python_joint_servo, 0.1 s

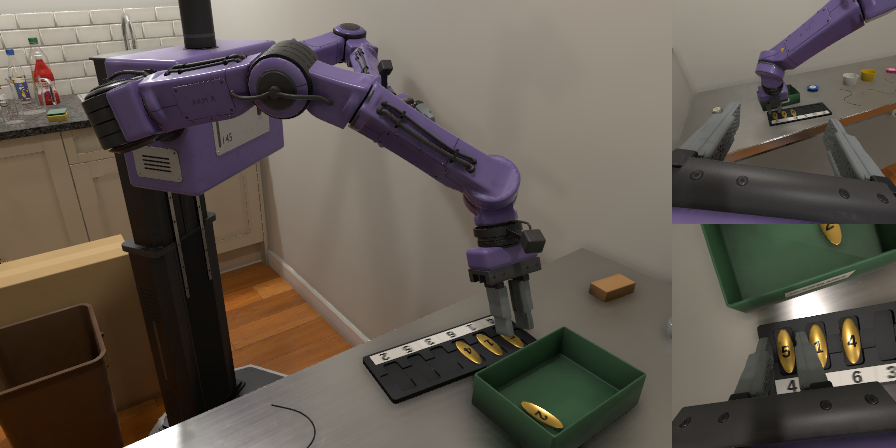R joints 108 -7 12 52 127 56 61, 699 -180 34, 30 -27 -91, -67 -74 0, 27. L joints 130 77 38 143 -48 12 114, 446 85 241, 58 -80 -13, -80 -54 -25, 94. Torso joints 762. Camera 714 -847 501, -37 82 -43, 92 40 -3
right.servo_j([1.892, -0.129, 0.208, 0.899, 2.210, 0.981, 1.060])
right.gripper.move(0.027)
left.servo_j([2.273, 1.346, 0.661, 2.488, -0.841, 0.210, 1.993])
left.gripper.move(0.094)
torso.move(0.762)

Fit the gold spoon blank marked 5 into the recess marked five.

right.servo_j([1.854, -0.128, 0.204, 0.869, 2.203, 0.970, 1.066])
left.servo_j([2.273, 1.348, 0.661, 2.489, -0.841, 0.209, 1.993])
